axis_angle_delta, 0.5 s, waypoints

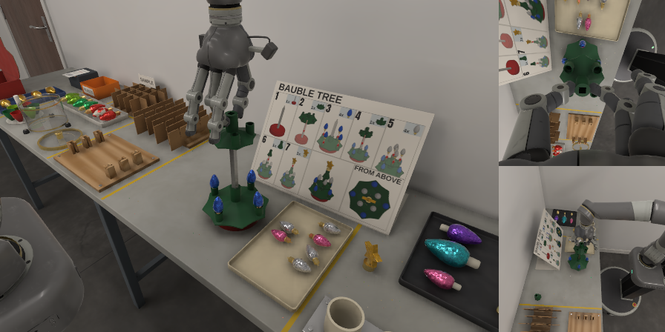R 547 -2 293, 0 0 -100, -99 -16 0, 23, tips 0 -23 176, 30 95 176, 0 23 178, -30 95 176. Base. Camera 127 -452 571, 60 57 -56, 68 -73 -2

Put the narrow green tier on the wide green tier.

position: 0.2 0.2 -7.9; rotation: 0.30 0.76 -0.58 0.9; gripper: 0.8; thumb: 0.0 0.9 -0.3; index: 0.0 0.0 0.0; middle: 0.0 -1.4 -0.5; ring: 0.0 0.0 0.0
